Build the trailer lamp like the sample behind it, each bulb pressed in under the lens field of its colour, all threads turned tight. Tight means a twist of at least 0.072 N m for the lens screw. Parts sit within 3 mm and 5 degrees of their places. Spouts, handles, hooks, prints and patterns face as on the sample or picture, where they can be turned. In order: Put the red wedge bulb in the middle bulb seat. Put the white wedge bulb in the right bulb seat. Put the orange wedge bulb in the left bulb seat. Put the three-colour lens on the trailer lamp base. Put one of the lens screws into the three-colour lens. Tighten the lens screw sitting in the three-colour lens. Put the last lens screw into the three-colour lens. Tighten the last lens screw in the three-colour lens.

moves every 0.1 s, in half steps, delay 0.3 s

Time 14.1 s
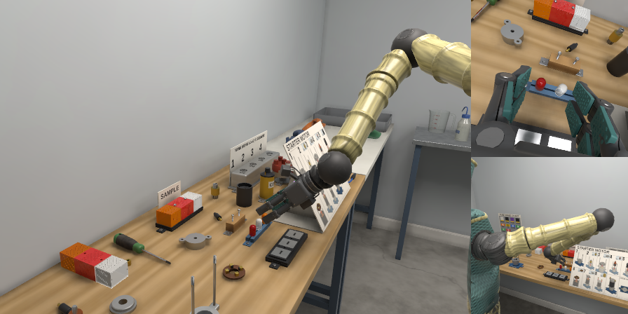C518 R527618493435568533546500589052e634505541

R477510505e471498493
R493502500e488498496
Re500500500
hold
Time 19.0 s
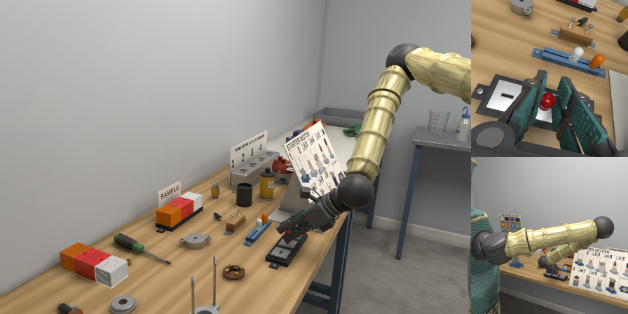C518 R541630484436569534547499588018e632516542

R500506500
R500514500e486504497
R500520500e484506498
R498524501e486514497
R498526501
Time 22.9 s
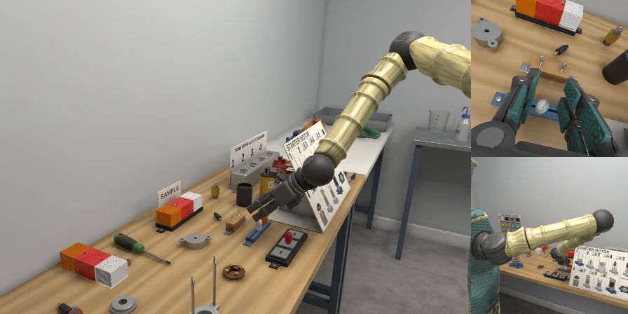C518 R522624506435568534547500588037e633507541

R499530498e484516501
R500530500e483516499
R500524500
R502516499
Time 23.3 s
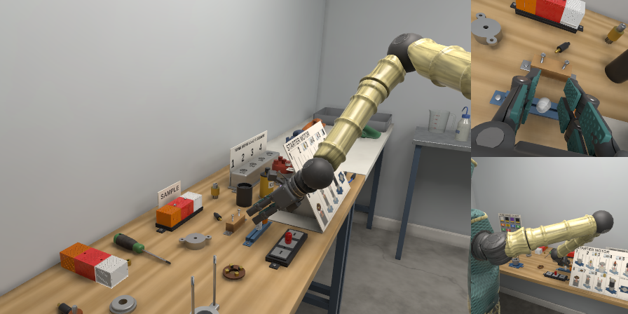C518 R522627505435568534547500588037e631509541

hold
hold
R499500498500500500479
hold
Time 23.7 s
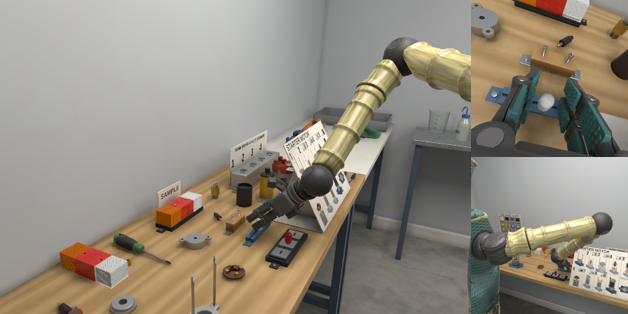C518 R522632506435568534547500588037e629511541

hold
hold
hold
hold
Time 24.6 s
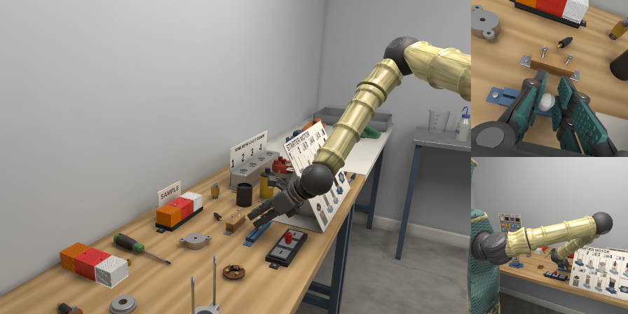C518 R522629506435568534547500588019e629511541

R559474481
R576488474
R584498471
R572512475
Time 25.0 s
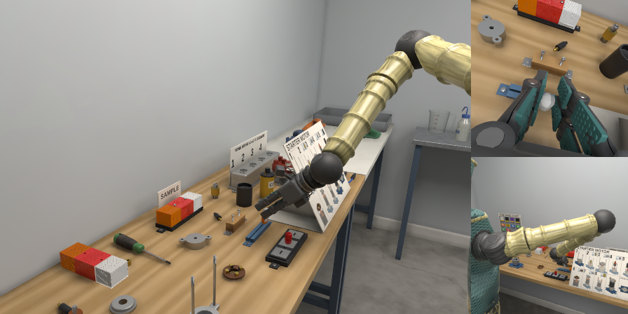C518 R528621503435568534547500588018e637506541

R553520479e533522503
R532528486
R514528493
R504518499
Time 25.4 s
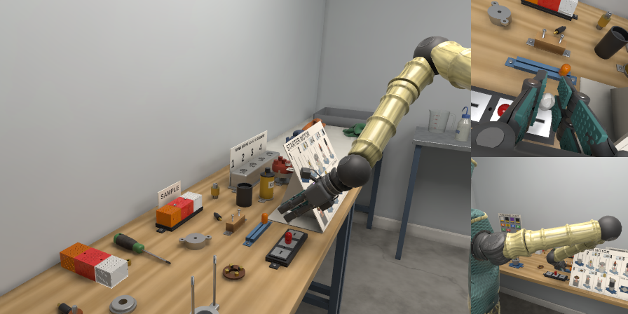C518 R545622498435568534547500588018e652510543

hold
hold
hold
hold
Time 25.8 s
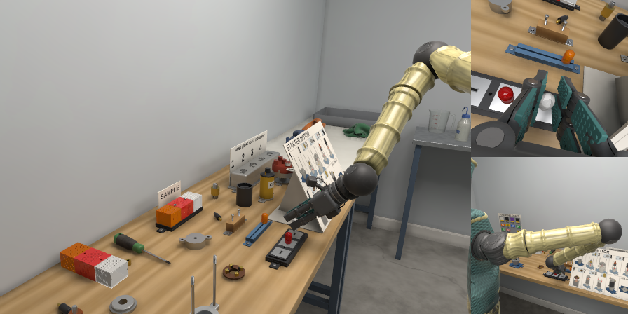C518 R548627497435568534547500588018e653514543

hold
R499498498
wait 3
R499504498
R499510498
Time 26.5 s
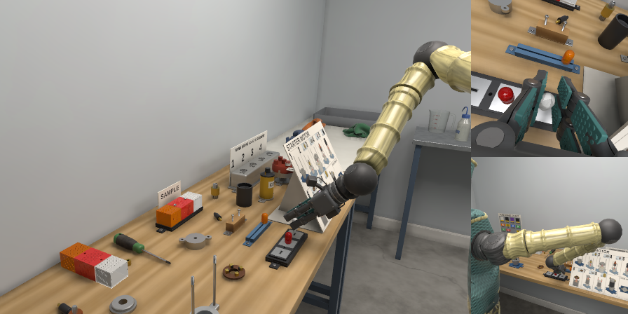C518 R548626497435568534547500588018e653514543

R499514498
R501514497
R501512497
R499510498
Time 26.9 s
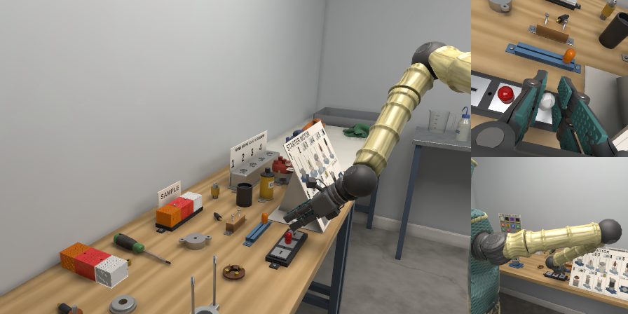C518 R548628497435568534547500588018e652514543

R499506498
R499502498
hold
hold
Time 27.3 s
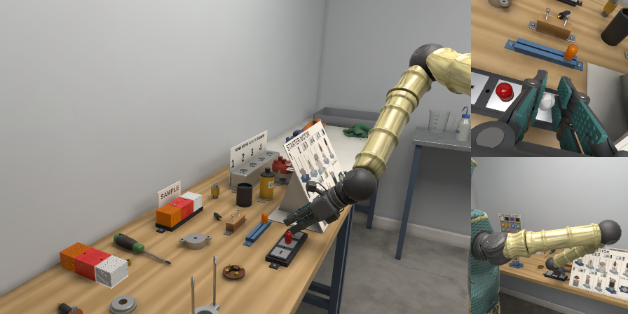C518 R548630497436568534547499588018e651516544

R499506498
R499514498
R499518498
R499524498
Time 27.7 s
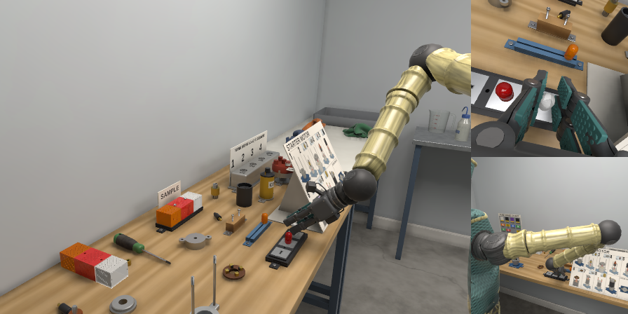C518 R548630497436568534547499588018e651516544

R499524498
hold
R499516498
R499508498
R499502498
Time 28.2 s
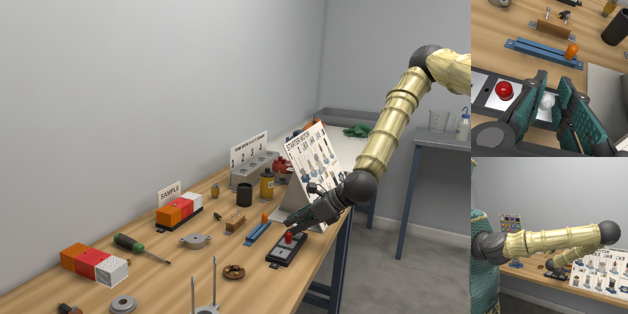C518 R548631497435567535547499588018e650517544

R499496498
hold
hold
R498494497500500500515
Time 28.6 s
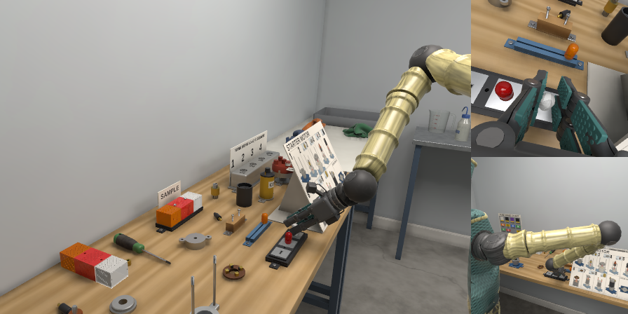C518 R548631497435568535547500588018e651516544

hold
R499498498
hold
R500498500
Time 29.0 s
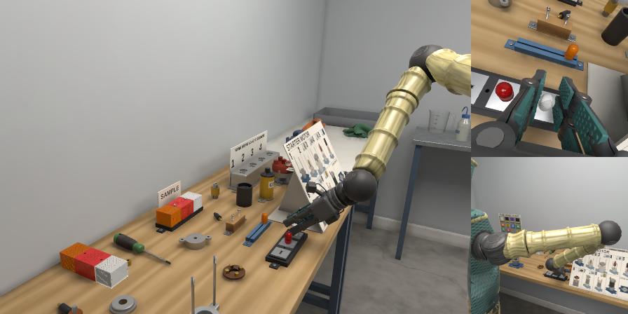C518 R548630496435568534547500588030e651516544

R498482501
R495464503
R486456512500504500500
R472460523500510500500
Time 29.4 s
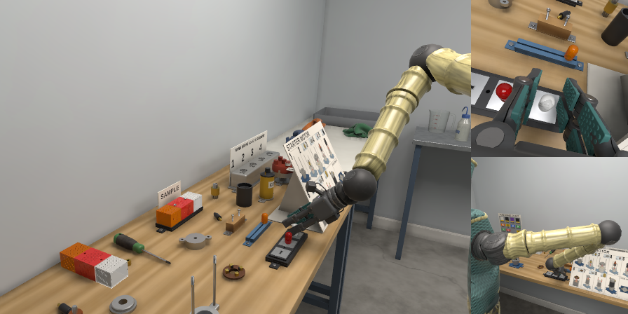C518 R548630497435568534547500588034e651516544

R452472541500514500500
R438484555500518500500
R436498559500520500500
R440508554500520500503
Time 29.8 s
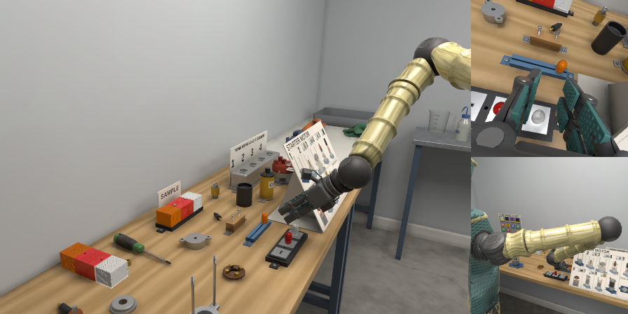C518 R543621501437568537551500586034e653511543

R451516542502516499500
R466518529502510499500e451502494
R485512514e473500496
R495502503
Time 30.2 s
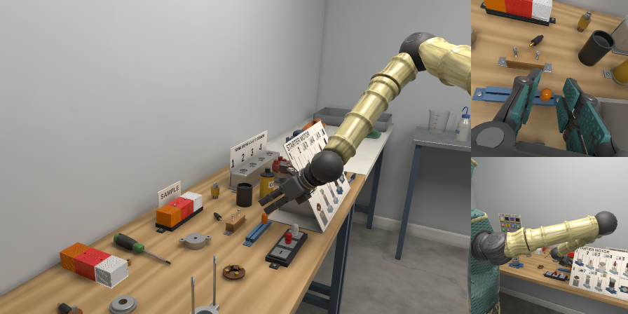C518 R530621513443568546562500578036e641508542

hold
hold
hold
hold
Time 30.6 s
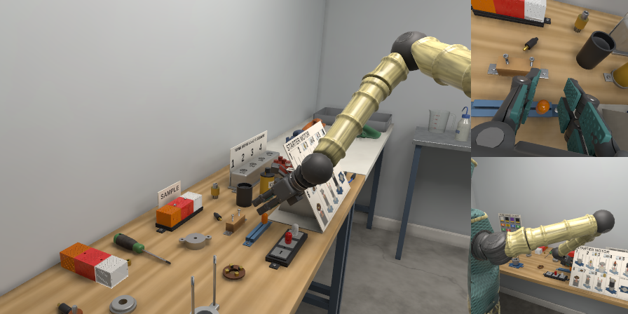C518 R527624516445568548565500576037e634507541

R502500499
hold
hold
R499512498
R501524497
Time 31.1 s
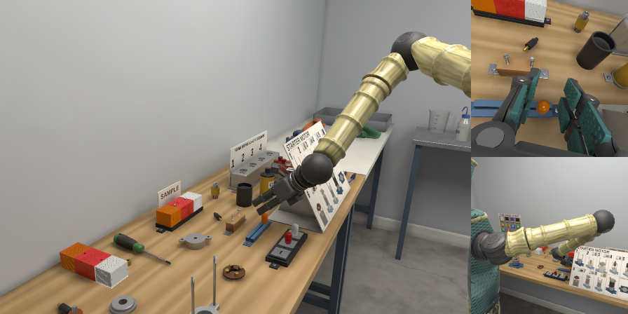C518 R527624516444568547565500576037e634507541

R502530499
R500528500
R501524497
R501516497
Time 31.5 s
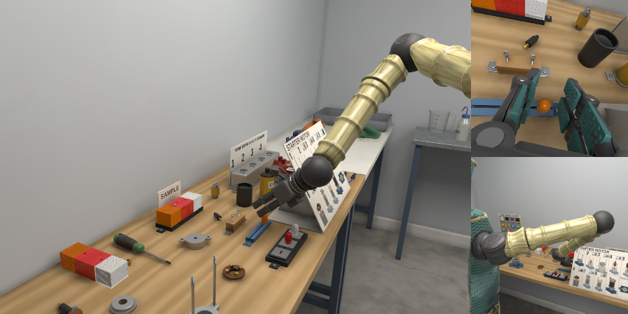C518 R527626515445568548565499576037e633509541

hold
hold
R499498498500500500479
hold
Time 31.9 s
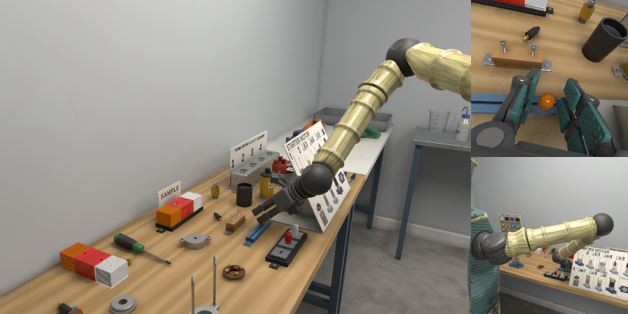C518 R527632515445568548565499576037e631512541

R500500500
hold
hold
R499500498500500500495
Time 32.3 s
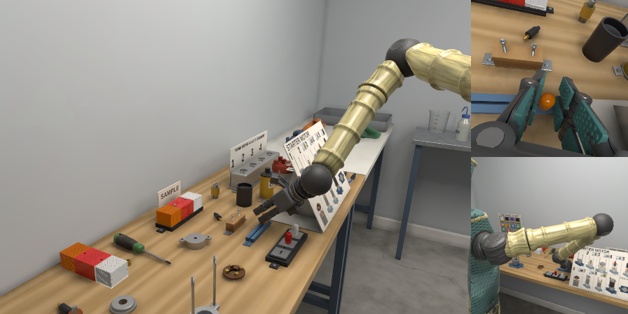C518 R527632515445568548565500576019e631512541

hold
hold
hold
R500486500500500500490
R501470497
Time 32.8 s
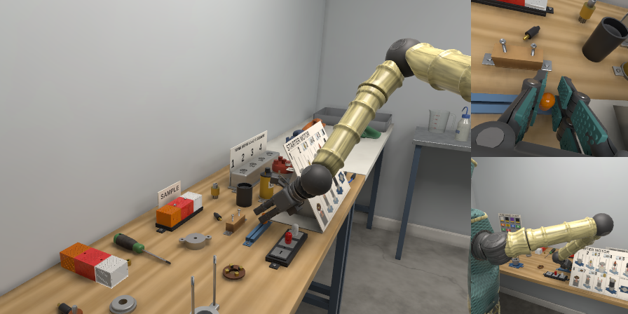C518 R527632515445568548565499576019e631512541

R501460490
R504458481
R506464465
R508470447
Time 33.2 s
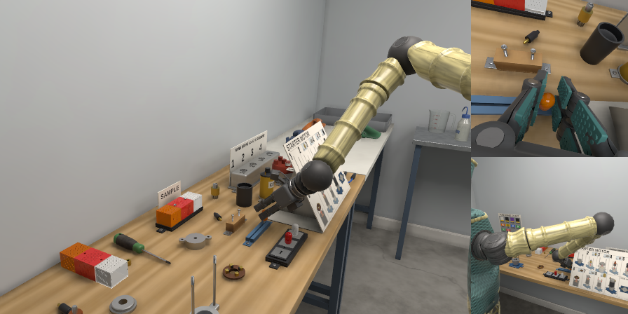C518 R527628515444568547565500576018e632511541

R511482426
R513490410
R516496404
R516498401
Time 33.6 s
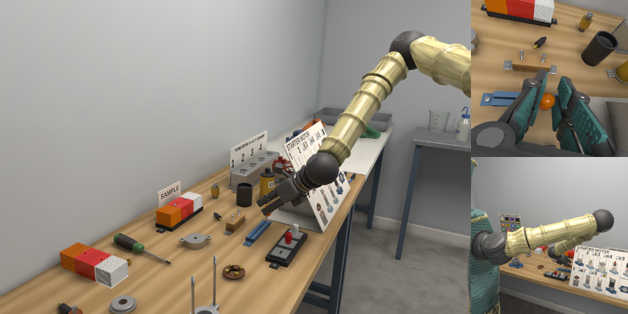C518 R529620506444568547565500576018e633507541

R515504406
R514508415e423516481
R511514433e432520480
R509520451e447522485
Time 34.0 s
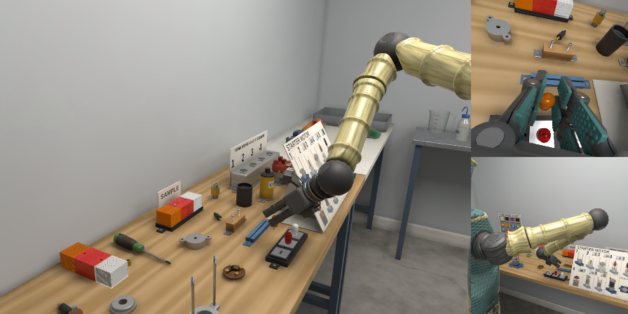C518 R532620485445568548565499576018e620508539

R505526471
R503526486
R501516494
hold
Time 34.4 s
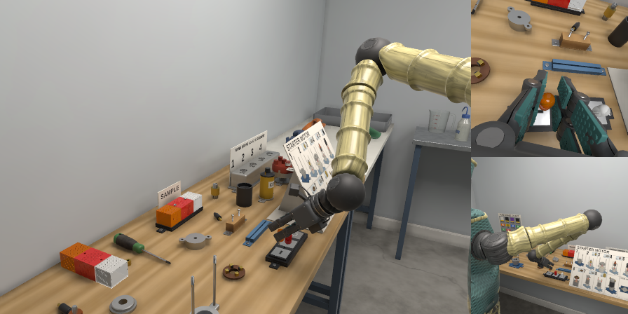C518 R535623472445568548565499576018e606513535

hold
hold
R500504500
R500510500
R500514500
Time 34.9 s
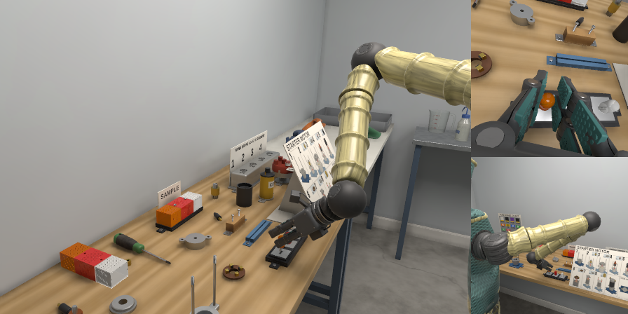C518 R535626471445568548565499576018e602516534

R500514500
R500512500
R500510500
hold
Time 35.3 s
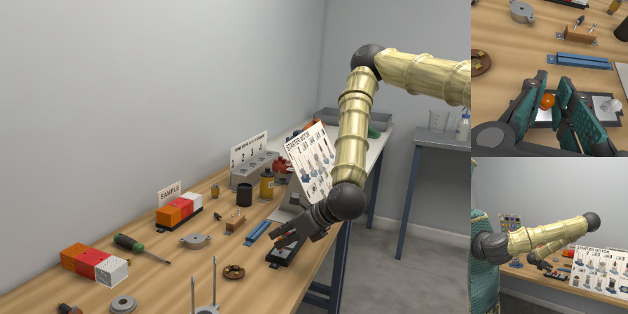C518 R535628471445568548565499576018e602517534

hold
hold
R499506498
R499514498
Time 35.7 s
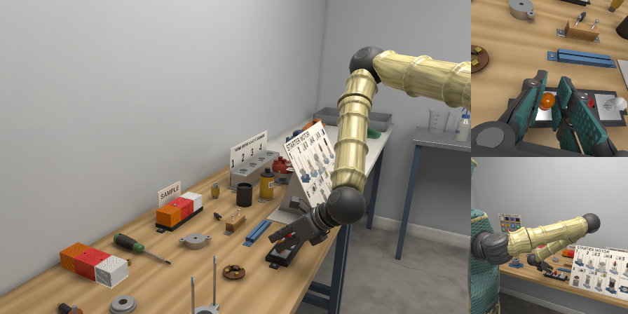C518 R535630471445568548565499576018e601519534

R499518498
R500526500
hold
hold
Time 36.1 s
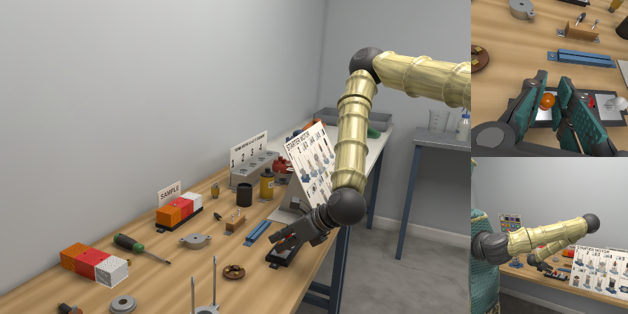C518 R535631471444568548565499576018e601519534

R498516501
R498508501
R498502501
R497496499
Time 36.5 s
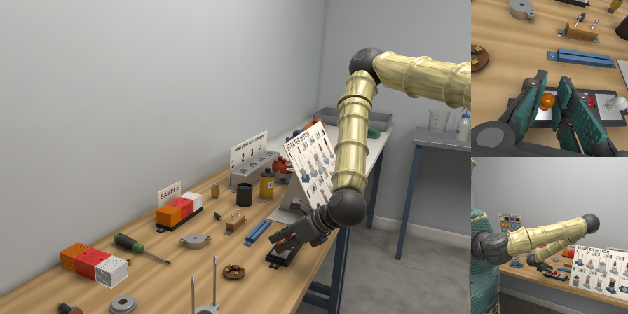C518 R535631471444567548565499576018e601520533

hold
R499494498
hold
hold
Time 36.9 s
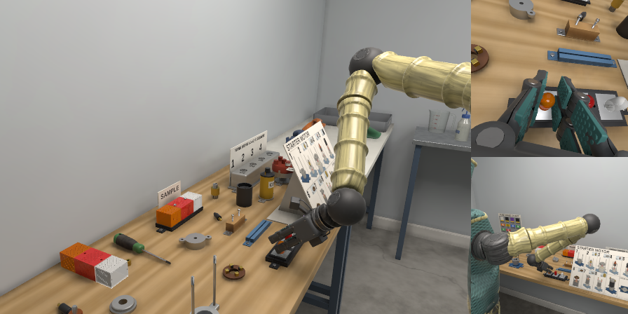C518 R535631471445568548565499576018e601519534

R499494498500500500516
hold
R499496498
hold
R500492500
R497474499
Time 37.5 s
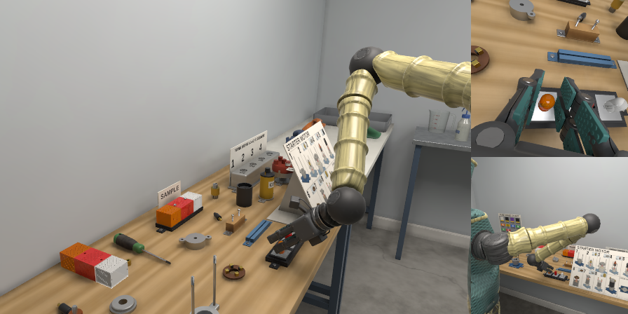C518 R535630471444568548565499576035e601519534

R485460495
R467460493498498497500
R441468491497498495507
R419480486497496495500
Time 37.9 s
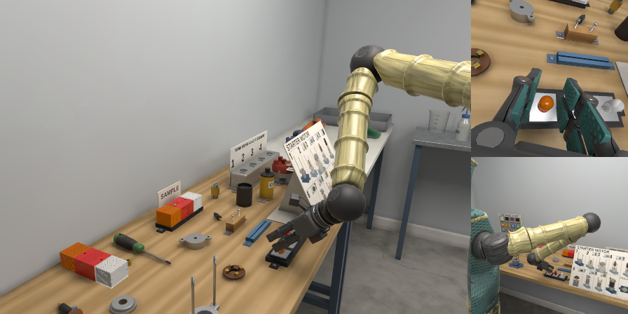C518 R535628471444568547565500576034e602517534

R404490484496494493512
R395498482495494492500
R391500480493494493505
R390500481493494493500
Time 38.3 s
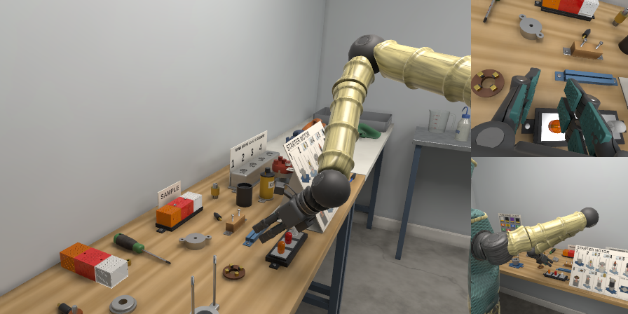C518 R523621469446571545563499577042e598510531

R390500481495494492505
R390500481495494492500
R390502481495494492505
R390502481493492493500
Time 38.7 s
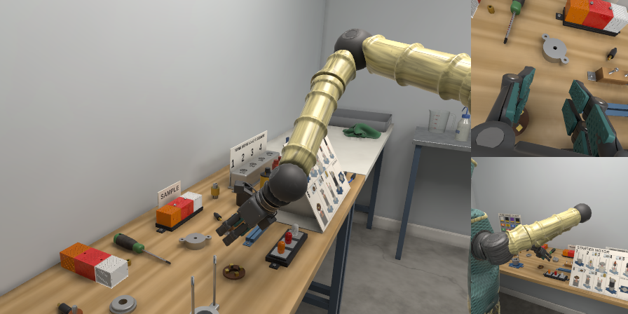C518 R500621465448576540560499580052e585507523

R391502483493492493505
R391502483495494492500
R391500483495494492505
R390500481495494492500
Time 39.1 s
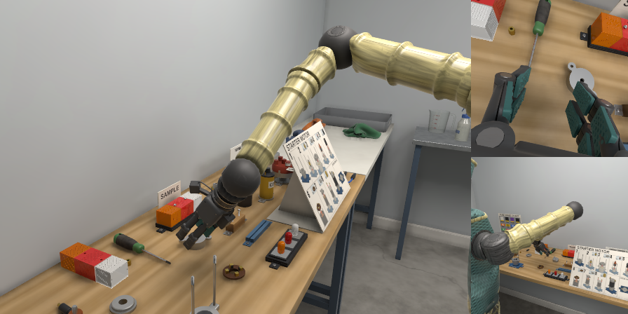C518 R475621461452581534556498583062e571506514

R391502483496494493505
R391502483496494493500
R392502485496494493504
R396502484494494494500
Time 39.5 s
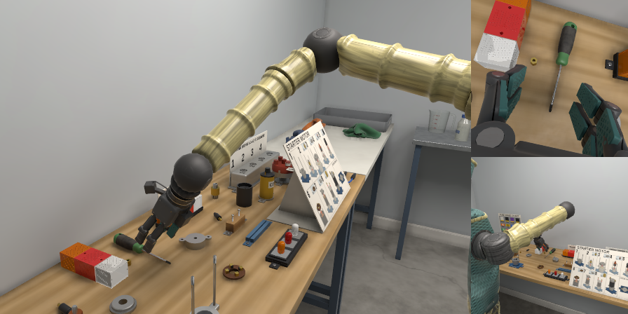C518 R451621457457586528553498585073e558508502

R407502486494494494503
R424502490497496495500
R449502495498496497500
R477502498500498500500
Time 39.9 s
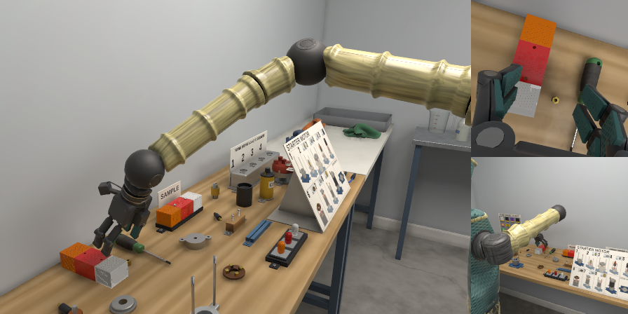C518 R428621453461589523549499587083e546516489

hold
hold
hold
hold
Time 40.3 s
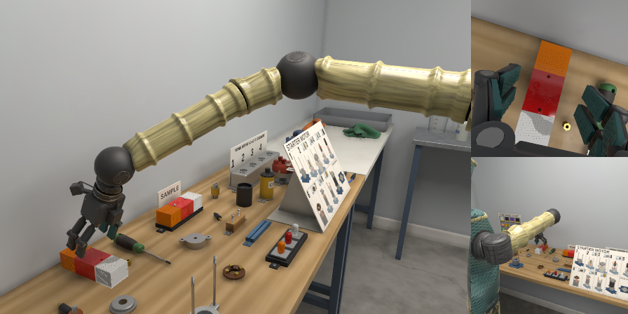C518 R416621451463591519547500589086e540522481

hold
hold
R503500501
hold
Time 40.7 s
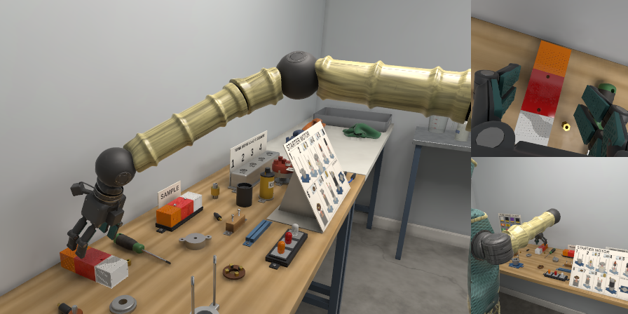C518 R416622451462591520546500589086e540522481

R500502500
hold
R500502500
R499514498
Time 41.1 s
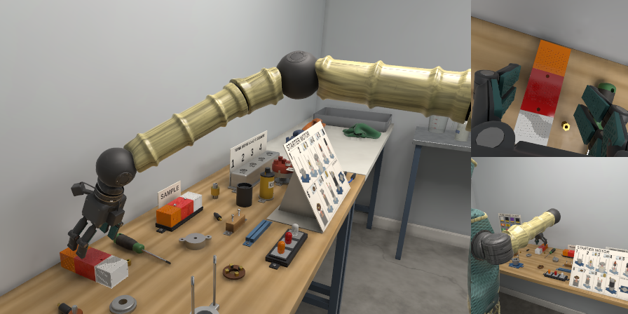C518 R416622451462591520547500589086e540522481

R495532496
R492546495
R493548497
R496542498
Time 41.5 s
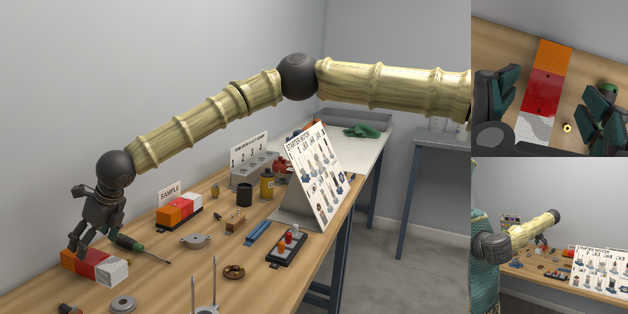C518 R416624451463591520547500589086e540523481

R497528499
R499514498
hold
hold
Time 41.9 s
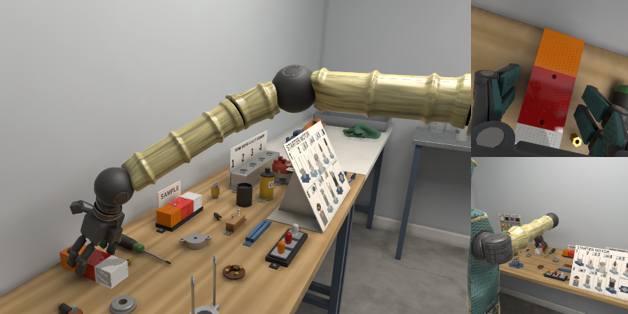C518 R414634451463591520547500588086e538530478

hold
hold
hold
R500498500
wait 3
R500500500500500500465
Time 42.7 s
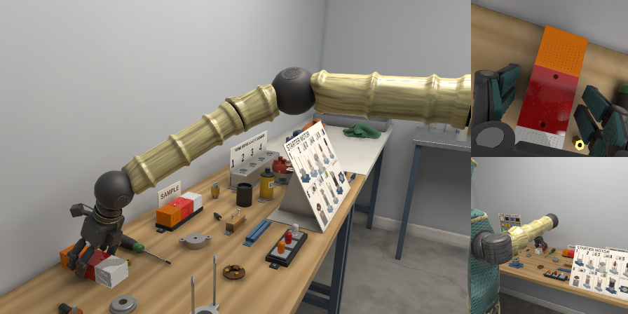C518 R414635451462591520547500589086e538531478

hold
hold
hold
hold
hold
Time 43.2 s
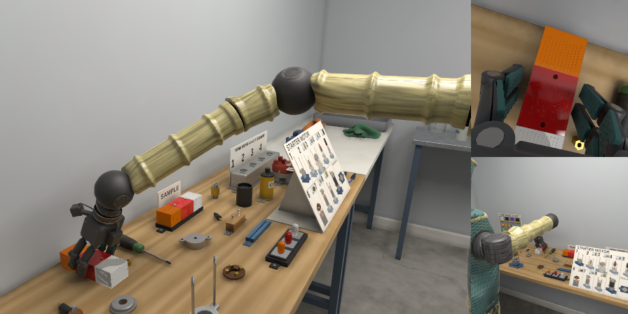C518 R414635451462591520547500589068e538531478

R500490500500500500492
R500472500
R500450500
R502436499
R508434502500496500500
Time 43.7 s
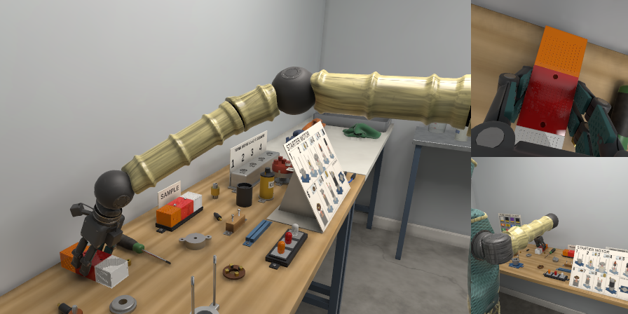C518 R414634451462591520547500589056e538531478

R520442506500492500500
R539454513500484500500
R558466519499478498500
R577480526499470498500
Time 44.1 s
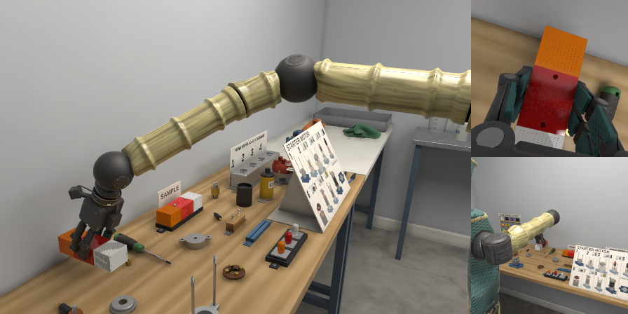C518 R415622451462590520546500589056e540523481

R589492530499464498500
R597498532499462498500
R600500533499460498500
R601500534499460498500
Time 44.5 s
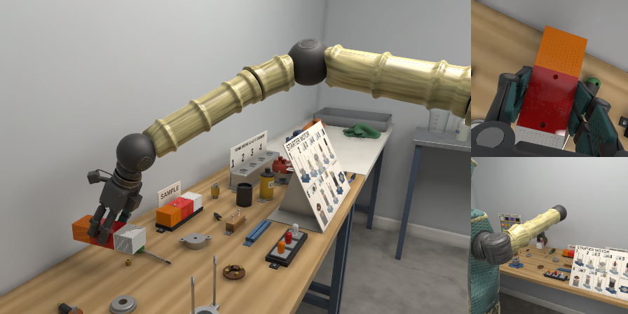C518 R427614455459590514531500595056e550514494

R601500534499460498500
R600500533499460498500
R602500531499460498500
R602502531499460498500
